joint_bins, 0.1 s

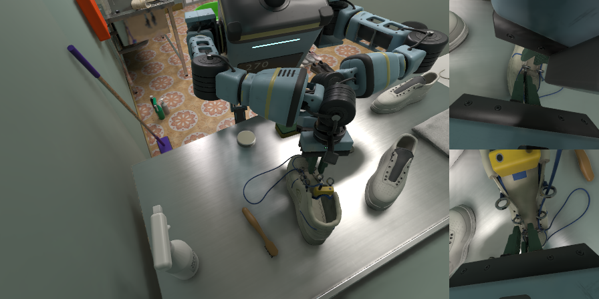R joints 127 6 -97 65 95 -87 -110, 603 -15 1015, 14 -3 -99, -19 -98 1, 16. L joints 119 23 -93 108 57 -70 -95, 558 -4 999, 58 -27 -77, -19 -96 20, 5. Torso joints 417. Base. Camera 886 -278 1560, -60 4 -80, 17 98 -8

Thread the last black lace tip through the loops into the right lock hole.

128 129 127 130 126 130 130 37 128 128 127 128 123 129 130 0 128 128 128 128
